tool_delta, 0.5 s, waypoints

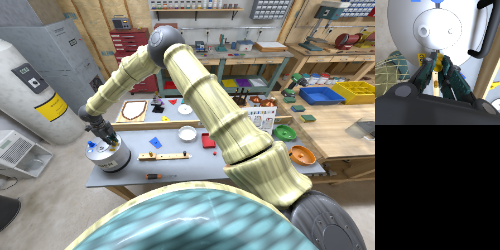R -459 633 436, 0 100 0, 23 0 97, 15. Base. Head -20 48. Camera 861, 0 74 67, 100 0 0

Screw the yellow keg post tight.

R500499500500500626494 E501500
